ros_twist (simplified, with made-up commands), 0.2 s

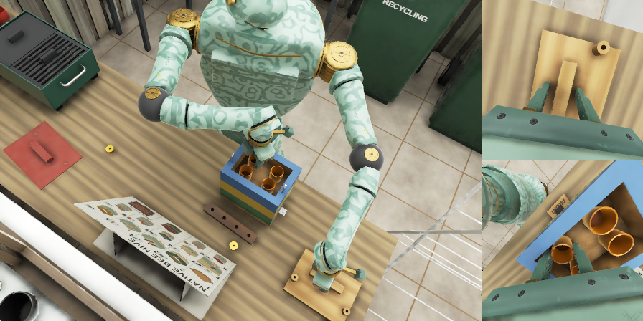R 402 65 187, 0 0 -100, 77 64 0, 39. L 677 368 35, 9 24 -97, 94 -34 0, 50. Base. Camera 940 78 1175, -47 -5 -88, -22 97 7

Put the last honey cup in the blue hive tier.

right_twist: {linear: {x: 0.003, y: 0.000, z: 0.000}, angular: {x: 0.00, y: 0.00, z: 0.00}}
right_gripper: {position: 0.054}
left_twist: {linear: {x: 0.002, y: 0.000, z: 0.002}, angular: {x: 0.00, y: 0.00, z: 0.00}}
left_gripper: {position: 0.010}
cmd_vel: {linear: {x: 0.000, y: 0.000}, angular: {z: 0.00}}
